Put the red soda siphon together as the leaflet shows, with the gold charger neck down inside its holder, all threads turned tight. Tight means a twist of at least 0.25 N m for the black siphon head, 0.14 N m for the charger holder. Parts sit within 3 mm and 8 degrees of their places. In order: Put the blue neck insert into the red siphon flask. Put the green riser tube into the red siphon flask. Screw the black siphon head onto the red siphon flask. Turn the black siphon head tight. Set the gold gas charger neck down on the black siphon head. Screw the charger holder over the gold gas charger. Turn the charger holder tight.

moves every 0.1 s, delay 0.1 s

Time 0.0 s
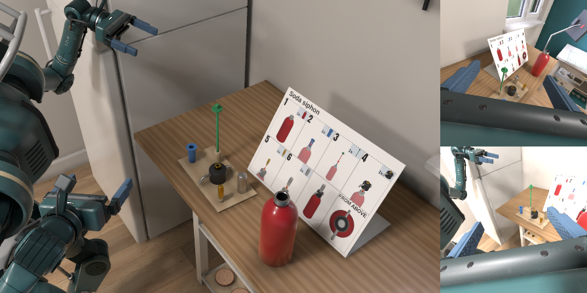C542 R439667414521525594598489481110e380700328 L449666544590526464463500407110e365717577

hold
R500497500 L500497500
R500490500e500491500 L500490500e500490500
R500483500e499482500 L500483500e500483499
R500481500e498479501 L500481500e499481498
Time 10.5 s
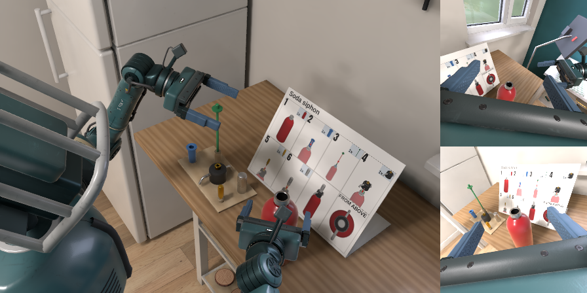C542 R527689412524531592597500475110e516675286 L504658456591526467466500406110e419709486

R482528497 L492528523498491508460
R478538498 L489538532498488511464
R478547500e482557501 L486545538498485512500
R482552503499500500500e474565503 L485547541498484512500
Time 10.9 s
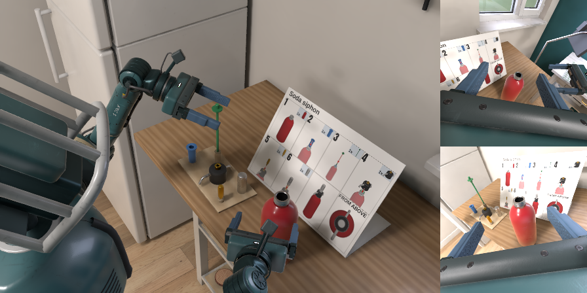C542 R519702411524531592597501475110e512692286 L500671467591537479480494402074e411716481

R492555506e469562507 L485548542498483512500
R502553510e470551510 L485548541498483512500
R512551514e475540515 L484548541498482512500
R520547517e481531520 L484547541499482511500
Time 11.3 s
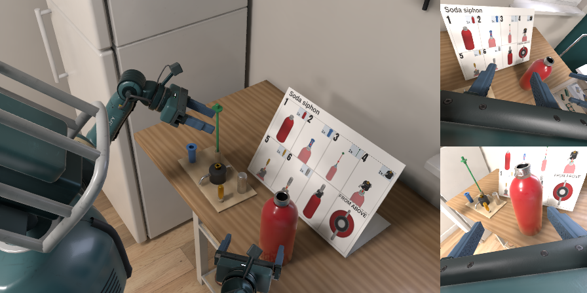C542 R517724415524531592597500474110e500714290 L494691484586552499505489401061e401723472

R526542519e487521523 L484547542499482510500
R527537518e493514525 L483548542499481509500
R522526514e498507520 L483547542500481509500
R515517509e502502514 L483547541500481509500
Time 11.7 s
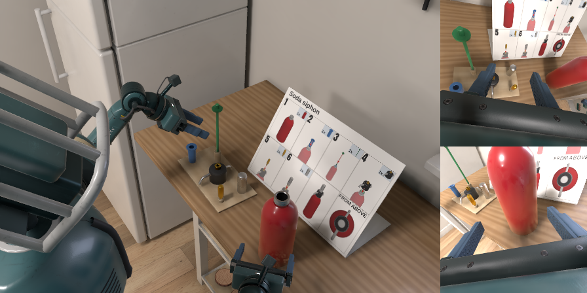C542 R526739422525531592597500474110e497720298 L487709500577562517530490405061e396726467

R508507505 L483546541500480508500
R503502501 L482546540500480507500
L482544539501481506500
L484540536502482505500
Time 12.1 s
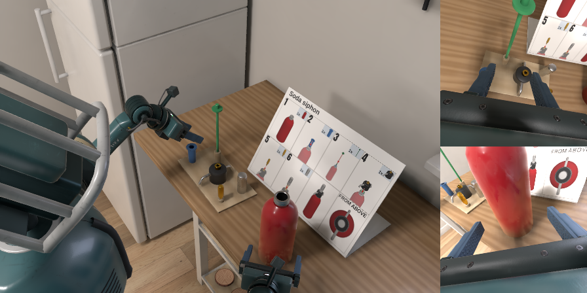C542 R530744424525531592596500474110e497721301 L479731519559571538559495419061e393729460

L488531528501486504500
L493520518501491502500
L497509509501496501500
R500500500
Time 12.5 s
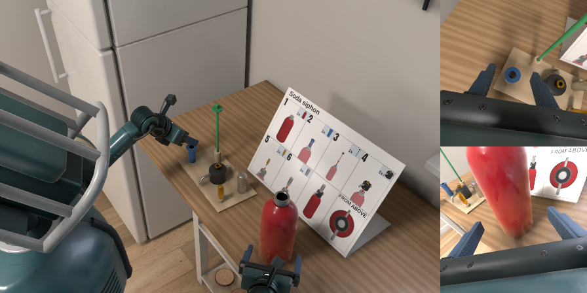C542 R530743424525531592596500474110e497721301 L474743529548573549572500430061e394731459

hold
hold
R501502504 L501502500500500500490
R502504509 L502504500
R504507517 L504509500
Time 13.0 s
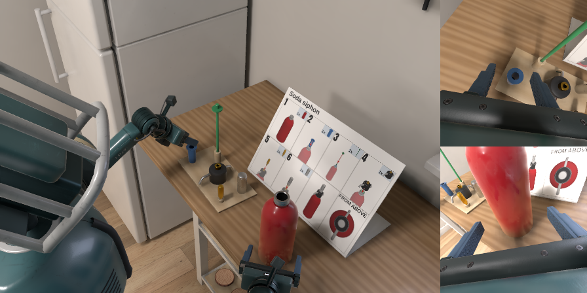C542 R531744425525531592596500474110e497721302 L474743529547573549572500431060e394731459

R505509522 L505512500
R506511526 L505513501
R506511527 L505512501
R506511527 L504509501
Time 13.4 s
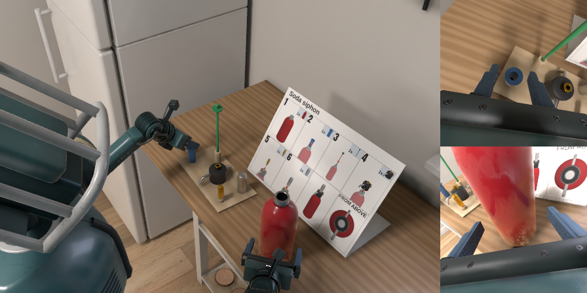C542 R533748435525531592596500474110e499720315 L476749529547573549572500431051e395732457

R506511525 L503506500500500500472
R505508518
R503505512
R501502505
